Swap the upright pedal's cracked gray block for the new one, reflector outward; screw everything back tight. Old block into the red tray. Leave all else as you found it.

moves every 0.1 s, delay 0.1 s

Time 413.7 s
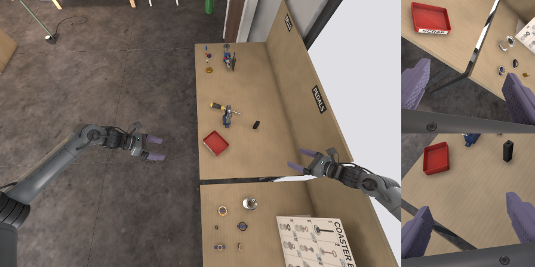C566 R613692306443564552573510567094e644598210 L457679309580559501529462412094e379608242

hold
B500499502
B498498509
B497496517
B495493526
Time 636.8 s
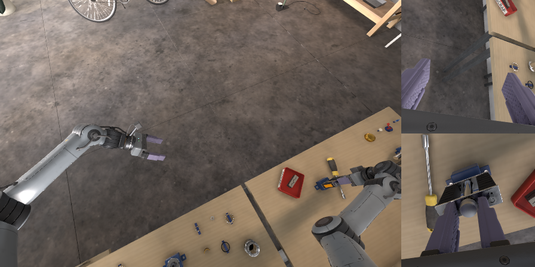C566 R674706278500600500408500462027e600640228 L457679308580559500528462412094e379608242

R500500500500446500500
R500500500501446500500
R500500500501447500500
R500501500500447500500e515492497
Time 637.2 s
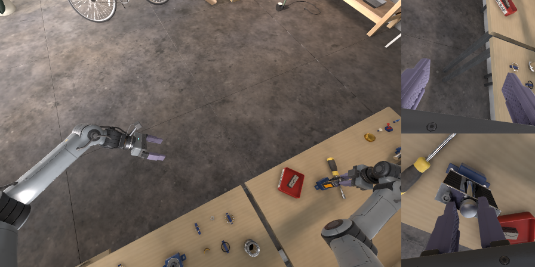C566 R675706277500600500466500406027e606637226 L457679308580559500528462412094e379608242

R500501500500446500500
R500501500500446501500
R500501500500450501500
R500501500500470500500
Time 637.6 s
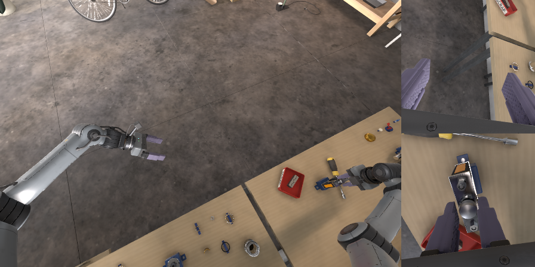C566 R675707277500600500547500412027e614633224 L457679308580559500528462412094e379608242

R499501500500490500500
hold
R501499501501501500473
hold
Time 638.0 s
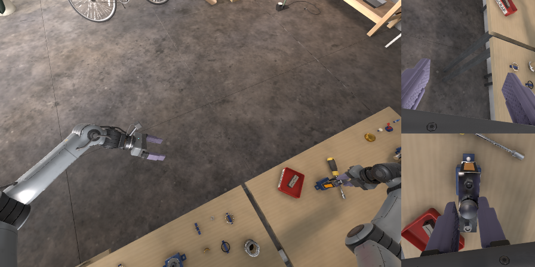C566 R674707277500600500562500422027e617630223 L457679308580559500528462412094e379608242

hold
hold
hold
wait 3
R500501500500523500500e490508503
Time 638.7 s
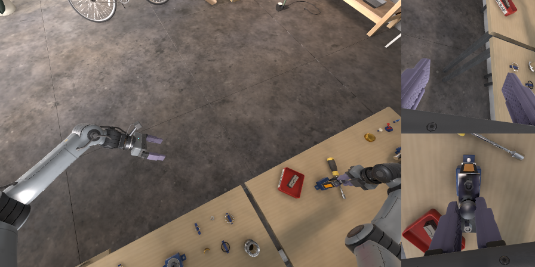C566 R675707277500600500561500421022e617630223 L457679308580559500528462412094e379608242

R500501500500546500500
R500501500500554500500
R500501500500555501500
R500501500500555501500
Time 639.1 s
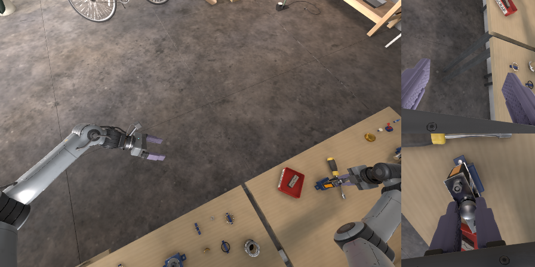C566 R675706277500600500511500401022e611634225 L457679308580559500528462412094e379608242

R500501500500555500500
R500501501500556500500
R500501501500556500500
R500501501500555500500
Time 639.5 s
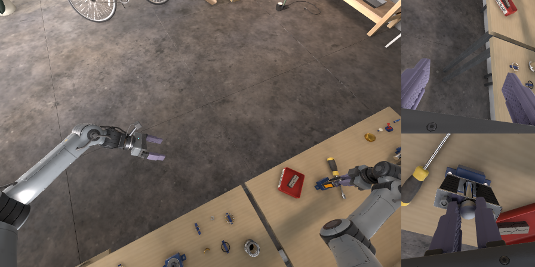C566 R675707277500600500434500425022e604638226 L457679308580559500528462412094e379608242

R500501501501555500500
R500501501501555500500
R500501501500555500500
R501501501500555500500
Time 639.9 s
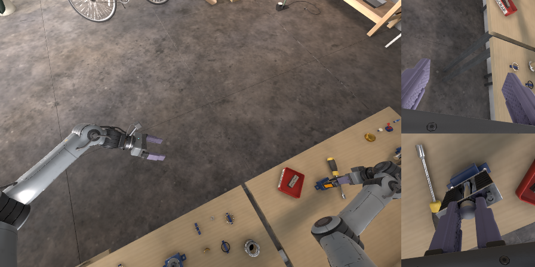C566 R674707277500600500400500499022e600640228 L457679308580559500528462412094e379608242

R501501501500555500500
R501501501500556499500
R501501501501556499500
R501501501501555499500e500495514
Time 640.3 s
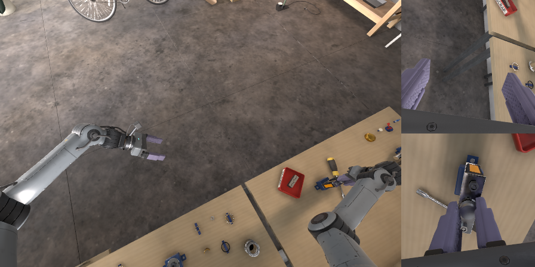C566 R674707277500600499433500574022e598640231 L457679308580559500528462412094e379608242

R502501501500555500500
R502501500500555500500
R502501500500555499500
R502501500500555499500
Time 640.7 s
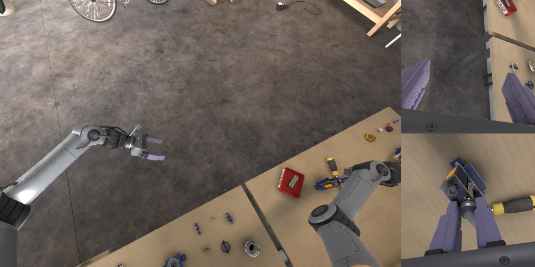C566 R674707277499600500509501600022e599638237 L457679308580559500528462412094e379608242

R502501500500556499500
R501501499500556499500
R501501499500555499500
R501501499500555500500
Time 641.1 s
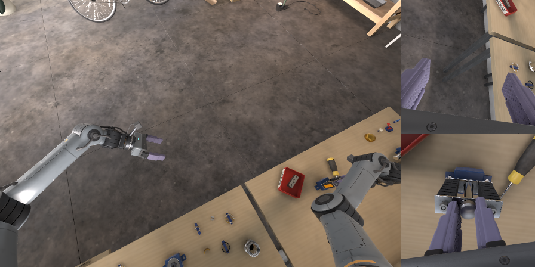C566 R674707278500600500581500559022e600633245 L457679308580559500528462412094e379608242

R501501499500555500500
R501501499500555499500
R500501499500555499500
R500500499500554500500
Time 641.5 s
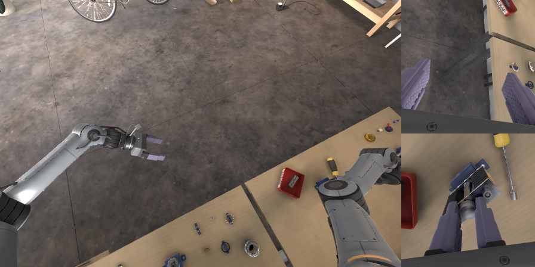C566 R674707278500600500598500479022e602625254 L457679308580559500528462412094e379608242

R500500499500554500500
R500500499499554500500e504489509
R500501499499550500510
R499500499500531500506
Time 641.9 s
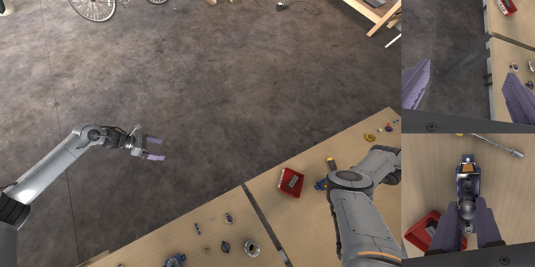C566 R675707278500600500550500413022e604620259 L457679308580559500528462412094e379608242

R499500499500511500500
hold
R500500501
hold
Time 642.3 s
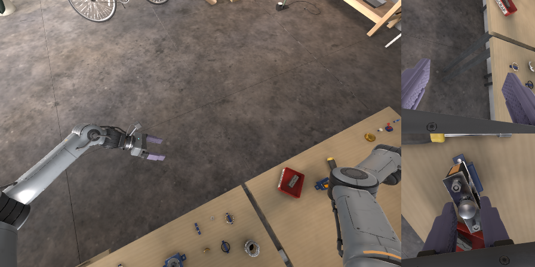C566 R674707277500600500524500403032e605618261 L457678308580559500528462412094e379608242

hold
hold
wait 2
R500499500500477500500
R500498500500453500500
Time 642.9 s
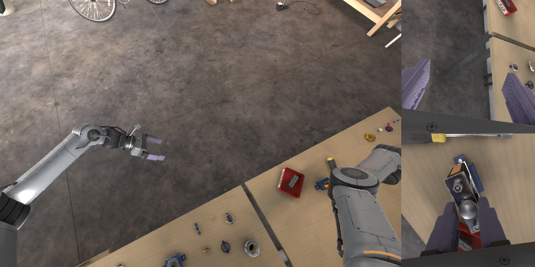C566 R674707277500600500524500403028e605618261 L457678308580559500528462412094e379608242

R500499499500446500500
R500499500500446500500
R500499500500446500500e496515486
R500499500500446501500
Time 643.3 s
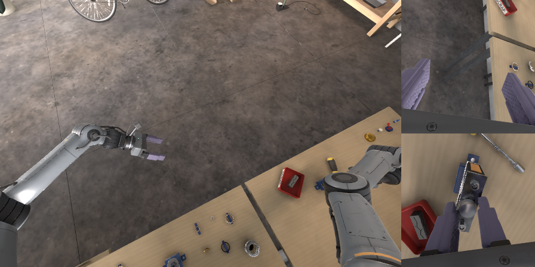C566 R674706277500600500585500447028e603622257 L457678308580559500528462412094e379608242

R500500499500446501500
R501500500501446500500
R500501500501446500500
R500501500500446500500e494517477
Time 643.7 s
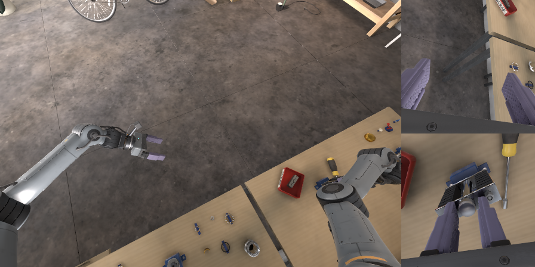C566 R675706277500600500596500528028e602629250 L457679308580559500528462412094e379608242

R500500500500446500500
R500500500501446500500
R501500500501446500500
R500500500500446500500
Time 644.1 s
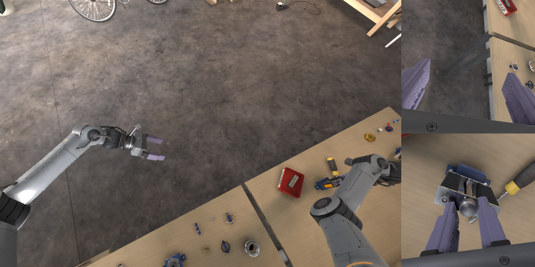C566 R674706278500600500543500590028e599636240 L457679308580559500528462412094e379608242

R500500500500447500500
R500500500501446500500
R501500500501446500500
R500500500500447500500
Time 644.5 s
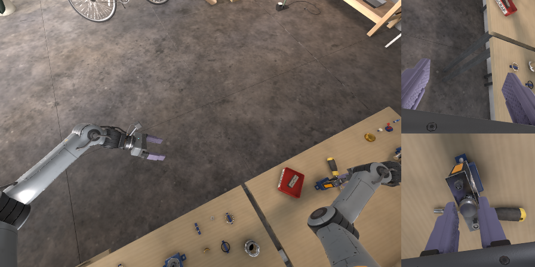C566 R674706277500600500462500592028e598639233 L457679308580559500528462412094e379608242

R500500500500446500500
R500500500500446500500
R500500500500447500500
R500500501500446501500
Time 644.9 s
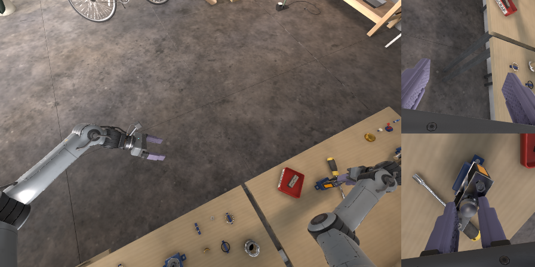C566 R674706277500600500406500534028e598640229 L457679308580559500528462412094e379608242

R501500501501446501500
R501500500501446500500
R499500500500446500500
R499500500500446500500
